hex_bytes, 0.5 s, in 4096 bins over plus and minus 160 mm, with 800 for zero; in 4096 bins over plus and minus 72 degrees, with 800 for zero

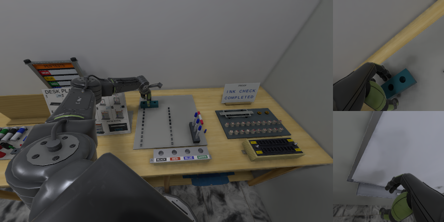R 787 238 -90, 0 100 -1, 93 -1 -36, 46, tips 15 16 124, 24 77 126, 7 77 126, -10 40 66, -22 39 60. L -129 605 633, 1 98 -20, 7 -20 -98, 54, tips 15 -13 124, 23 -81 125, 6 -81 125, -10 -40 66, -21 -39 59. Base. Head 34 48. Camera 653, 0 74 67, 100 0 0

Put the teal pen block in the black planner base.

8008008008008008008578008008008008008008008008008008008008008008008017F485380080080081D7FF7BC800800842800800841800800800800800800800800800800800800
